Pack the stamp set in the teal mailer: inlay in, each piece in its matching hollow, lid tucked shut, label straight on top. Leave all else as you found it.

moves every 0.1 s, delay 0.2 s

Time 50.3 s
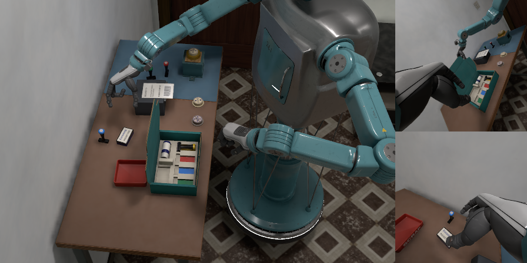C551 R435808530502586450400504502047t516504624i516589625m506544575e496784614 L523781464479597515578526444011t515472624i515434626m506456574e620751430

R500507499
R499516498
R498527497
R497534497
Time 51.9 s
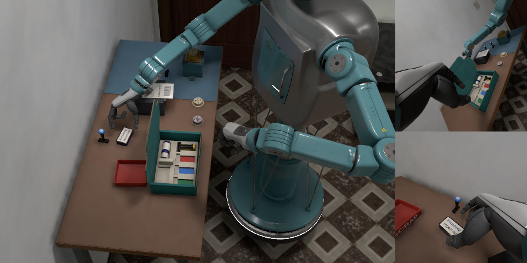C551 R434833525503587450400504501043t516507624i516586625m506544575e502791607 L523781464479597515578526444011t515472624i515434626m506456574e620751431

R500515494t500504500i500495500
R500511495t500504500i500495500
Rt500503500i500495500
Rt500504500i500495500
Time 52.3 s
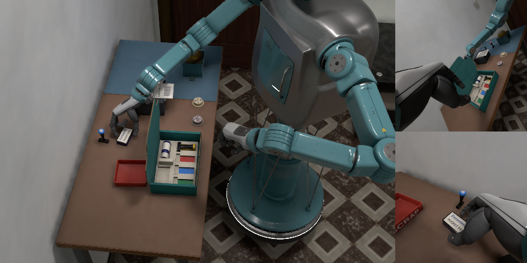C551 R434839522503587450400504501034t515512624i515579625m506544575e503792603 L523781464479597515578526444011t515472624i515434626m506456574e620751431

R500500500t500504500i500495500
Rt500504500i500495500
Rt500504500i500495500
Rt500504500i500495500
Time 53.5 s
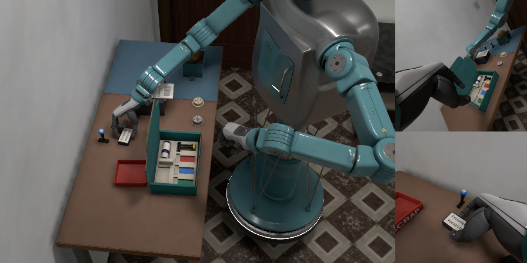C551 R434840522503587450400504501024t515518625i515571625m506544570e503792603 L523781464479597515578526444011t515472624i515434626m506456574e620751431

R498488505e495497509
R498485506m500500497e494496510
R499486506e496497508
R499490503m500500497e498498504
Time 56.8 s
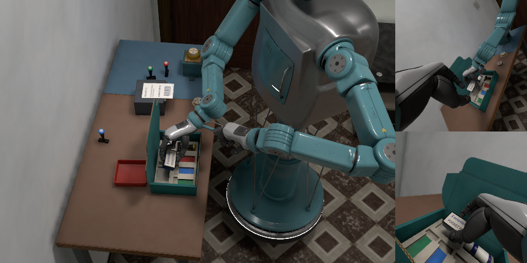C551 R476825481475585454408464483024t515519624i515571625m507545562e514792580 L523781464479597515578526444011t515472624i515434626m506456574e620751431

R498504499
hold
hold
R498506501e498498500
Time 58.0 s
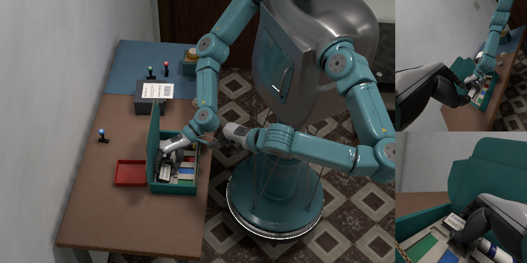C551 R473834479475584452409463483024t515519624i515571626m507545562e512788577 L523781464479597515578526444011t515472624i515434626m506456574e620751431

hold
R500500500500500500500
hold
hold
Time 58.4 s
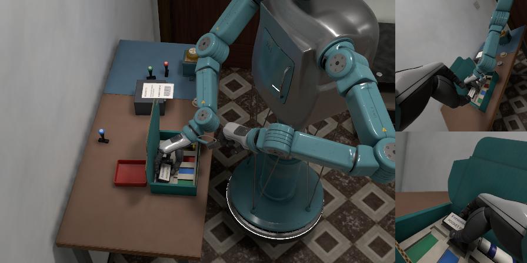C551 R473834479475585453409463483024t515519624i515571626m507545562e512788577 L523781464478597515578526444011t515472624i515434626m506456574e620751431

hold
Rt501506499i501493498
Rt500501500i500499500
Rt500499500i500501500
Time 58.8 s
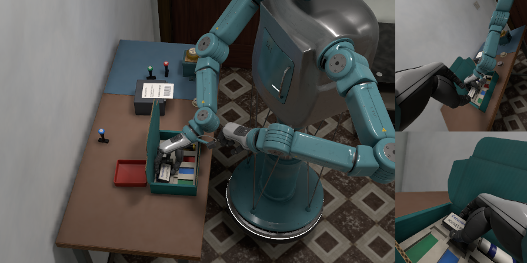C551 R473834479475585453409463483024t515519624i515571626m507545562e512788577 L523781464479597515578526444011t515472624i515434626m506456574e620751431

Rt500498500i500501500
Rt500497500i500501500
Rt500497500i500502500
Rt500497500
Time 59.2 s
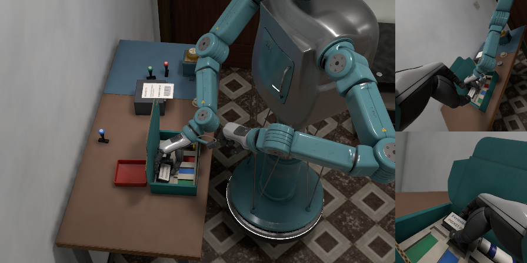C551 R473834479475585453409463483026t515518624i515573626m507545562e512788577 L523781464479597515578526444011t515472624i515434626m506456574e620751431

Rt500496500
hold
Rt499496500
R500498500
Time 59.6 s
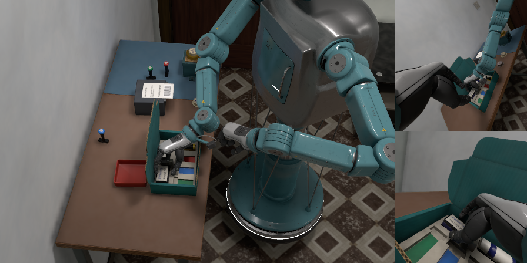C551 R473834479475585453409463483027t516517624i515574626m507545562e512788577 L523781464479597515578526444011t515472624i515434626m506456574e620751431

R500492500t499496501i500502500e493494501
R501485501i500501500e488490503
R503480503t500502500e488491505
R504478503t500504500e489492506
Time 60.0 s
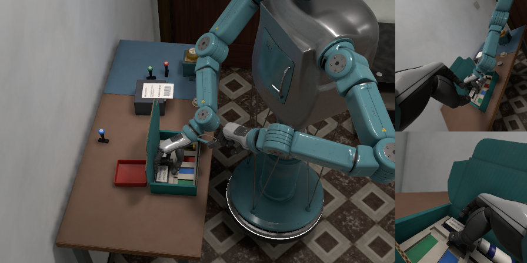C551 R473832479475585453409463483032t515513624i515575626m507545562e509786578 L523781464479597515578526444011t515472624i515434626m506456574e620751431

R503480503i500501500m500499505e489490504
R503486502t500503500m500498507e490489502
Rm500499509e494493501
Rt500501500
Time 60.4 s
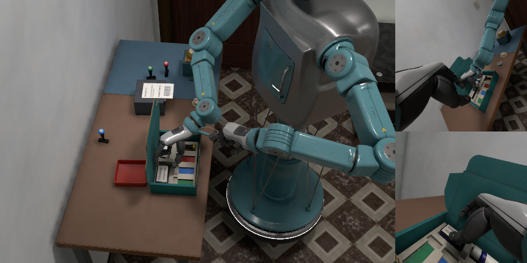C551 R474824480475584453409463483028t515516624i515576626m507544565e505781580 L523781464478597515578526444011t515472624i515434626m506456574e620751431

Rm500500505
R500499500
hold
R502498502t500497500i500503500
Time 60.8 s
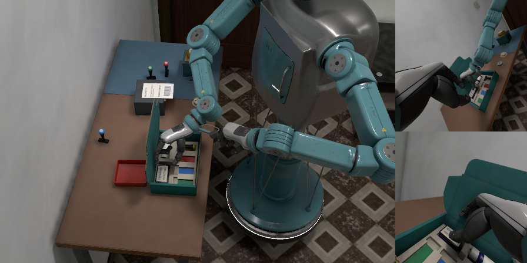C551 R474823480475585453409463483027t515517624i515576626m507543573e504781580 L523781464479597515578526444011t515472624i515434626m506456574e620751431

R506493508
R511489517501501500500
R515488530502502500500
R517490541503502499500e487503532
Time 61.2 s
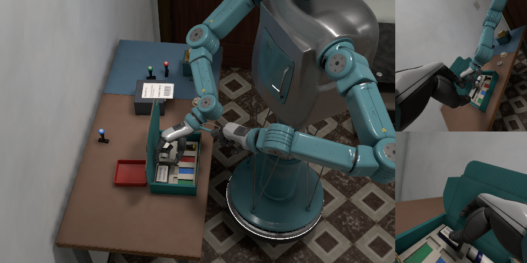C551 R476820483475585453409463483030t515515624i515579626m507543574e502781583 L523781464478597515578526444011t515472624i515434626m506456574e620751431

R516492547503502498500e487502536
R514493549503502498500e490502537
R512495551503503497500e492501538
R508496552504504496500e493500539
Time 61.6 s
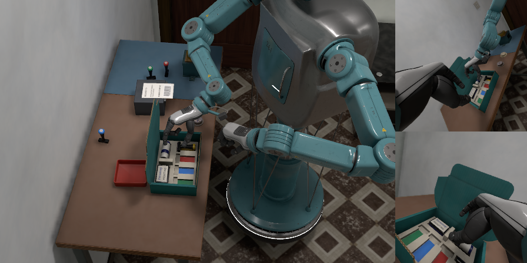C551 R483816501475586457408465485031t515515624i515579626m507543574e497783598 L523781464478597515578526444011t515472624i515434626m506456574e620751431

R503497552504504495500e494498540
R495498550504505493500e495494542
R483500547503506491500e496490542
R471500541502507490500e496487539
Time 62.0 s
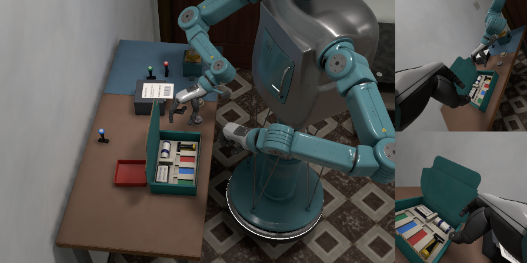C551 R485814523478590462405472488031t515515624i515579626m507543574e494782615 L523781464478597515578526444011t515472624i515434626m506456574e620751431

R459501529500508488500e495485530
R451501517498508488500e495485519
R447501507496508490500e496488509
R446501501494507492500e496491501
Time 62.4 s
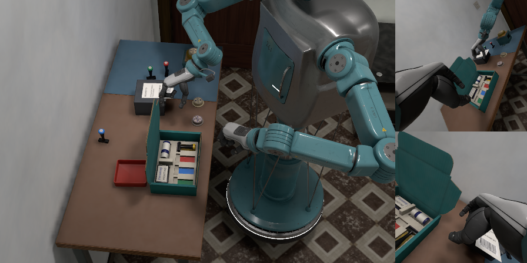C551 R472815538489593465401487498031t515515624i515579626m507543574e492776629 L523781464478597515578526444011t515472624i515434626m506456574e620751431

R447500497491507494500e496494497
R447499495489506496500
R448499493487506498500
R449500491484506501500
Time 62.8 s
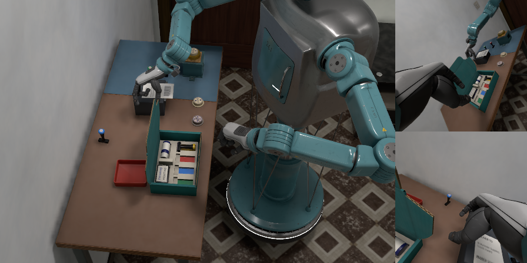C551 R449815537496590456400500509031t515515624i515579626m507543574e491773628 L523781464479597515578526444011t515472624i515434626m506456574e620751431

R451503488482506503500
R454509486482506505500e503510479
R462519482485505506500e504513472
R474525480489503505500e506514468
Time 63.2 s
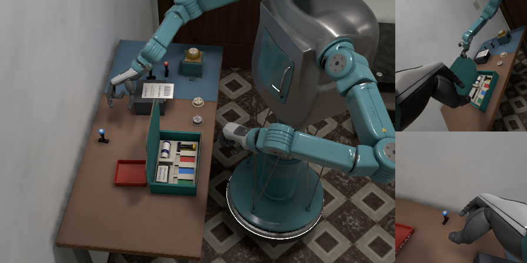C551 R427815532491577437402503517031t515515624i515579626m507543574e491776621 L523781464479597515578526444011t515472624i515434626m506456574e620751431

R487525483494501503500
R496518489
R500509495
hold
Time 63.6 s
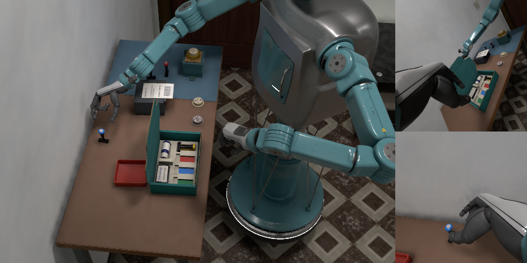C551 R417824525485567427402501520031t515515624i515579626m507543574e493780610 L523781464479597515578526444011t515472624i515434626m506456574e620751431

hold
R500507495t500502500i500498500
R499513490t500506500i500495500
R498516488i500494500
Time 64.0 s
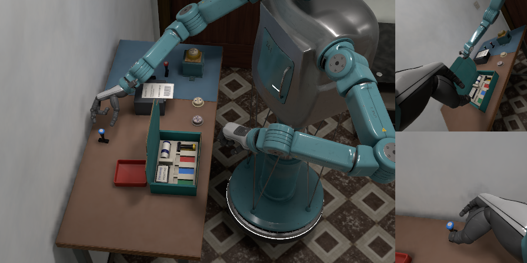C551 R417825524485567427402500520031t515515624i515579626m507543574e494780609 L523781464479597515578526444011t515472624i515434626m506456574e620751431

R497515489t500505500i500494500
R498513491t500504500i500494500
R498509493t500504500i500494500
R499504496t500504500i500493500
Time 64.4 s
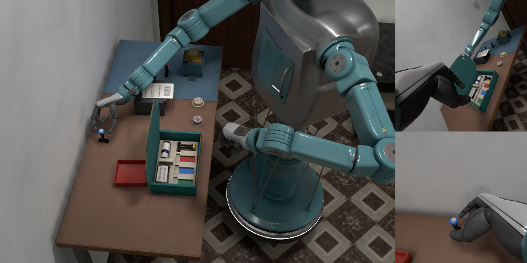C551 R416832519485567427402500520022t515521624i515572626m507543574e496781600 L523781464479597515578526444011t515472624i515434626m506456574e620751431

Rt500504500i500493500
Rt500504500i501493500
Rt500505500i501493500
Rt500505500i501493500
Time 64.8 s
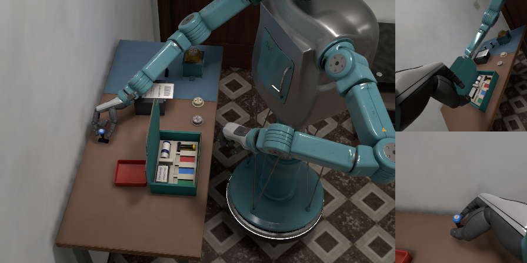C551 R416833518485567427402500520013t515525625i515564626m507543574e496781597 L523781464479597515578526444011t515472624i515434626m506456574e620751431

Rt500505500i501493500
Rt500505500i501493500
Rt500501499i500497499
Rt500506498i501493497m500500499
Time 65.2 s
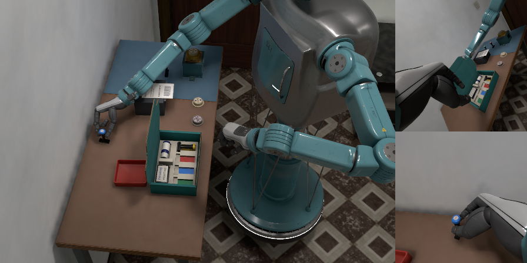C551 R416833518485567428402500520005t515530625i516557626m507543574e496781597 L523781464479597515578526444011t515472624i515434626m506456574e620751431

Rt501512497i502488495m500500497
Rt501513497i501493497
Rt501510498i500498498m500500497
Ri500499498m500500497
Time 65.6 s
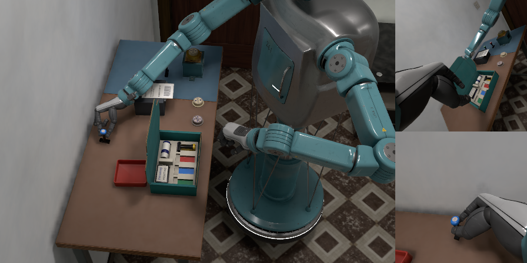C551 R416833518485567427402500520004t515528625i517552626m507543572e496781597 L523781464479597515578526444011t515472624i515434626m506456574e620751431

Rm500500497
Rm500500497
hold
R500499500t500506498i501493498m500500497
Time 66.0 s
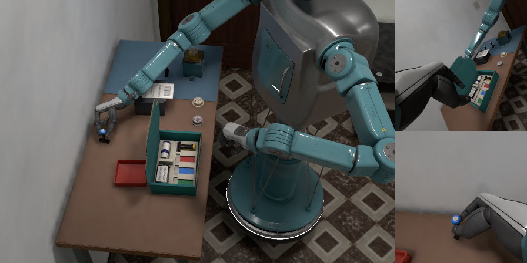C551 R416833518485567428402500520003t516531625i516556626m507543569e496781597 L523781464479597515578526444011t515472624i515434626m506456574e620751431

R502490501500499500500m500501498
R506479503501498500500m500501498
R516470508504494501500m500501498
R526466513506489502500t500508498i501492497e489489548
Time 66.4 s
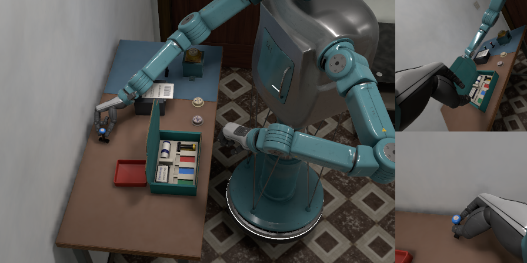C551 R416830518485567428402500520004t516531624i516556626m507544566e495781602 L523781464479597515578526444011t515472624i515434626m506456574e620751431

R535467517508486502500t500509498i501491497e490483551
R541470519510484503500t501510497i502490496m500500499e493481548
R545475519511483504500t501512497i502489496e496481544
R547478519511482504500t501513496i502488495e498479540
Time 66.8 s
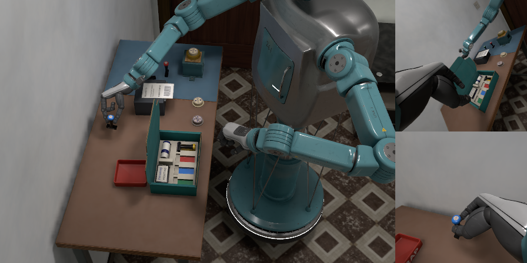C551 R429817525494574433400495504004t515531624i516555625m507545564e491775622 L523781464478597515578526444011t515472624i515434626m506456574e620751431

R548481519512481505500m500500499
R548481518513480506500
R550484515514480507500
R550486512515481509500
